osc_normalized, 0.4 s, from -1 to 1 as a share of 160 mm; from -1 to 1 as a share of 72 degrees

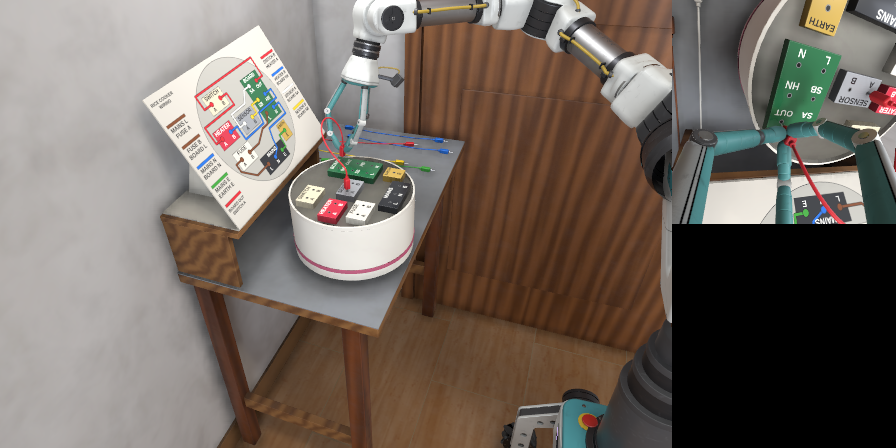R 719 -248 940, 16 34 -92, 32 87 38, 4, tips 0 -4 197, 9 5 198, -10 6 198. Base. Camera 351 764 1553, 29 -73 -61, -94 -32 -7

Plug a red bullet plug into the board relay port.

[0.003, -0.004, 0.061, 0.000, 0.000, 0.000, 0.93, 0.000, 0.000, 0.000, 0.000, 0.000, 0.000, 0.000, 0.000, 0.000, 0.000, 0.000, 0.000]
